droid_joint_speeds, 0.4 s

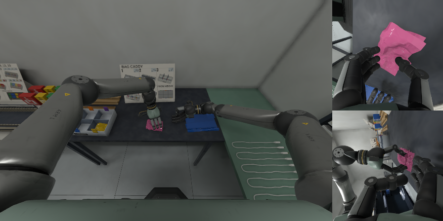R joints 71 39 -109 74 6 50 -115, 598 -41 873, 1 98 -21, 0 -21 -98, 21, tips 0 27 111, 23 66 147, 0 66 146, -23 65 147. L joints 88 12 -115 65 -66 23 -17, 567 66 786, -20 -14 -97, 93 28 -23, 35, tips 0 27 145, 23 -26 147, 0 -25 146, -23 -26 147. Torso joints 706. Base. Head 0 49. Camera 134 -1 1429, 66 0 -76, 0 -100 0

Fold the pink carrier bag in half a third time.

[0.04, 0.15, -0.04, 0.20, -0.01, -0.05, -0.03, 0.84, 0.000, 0.000, 0.000, 0.000, 0.000, 0.000, 0.000, 0.000, 0.000, 0.000, 0.000, 0.000, 0.00, 0.00, 0.00, -0.01, 0.00, 0.00, 0.00, 0.72, 0.000, 0.003, 0.000, 0.000, 0.000, 0.000, 0.000, 0.000, 0.000, 0.000, 0.000, 0.000, 0.000, 0.000, 0.000, 0.000, 0.00, 0.00]
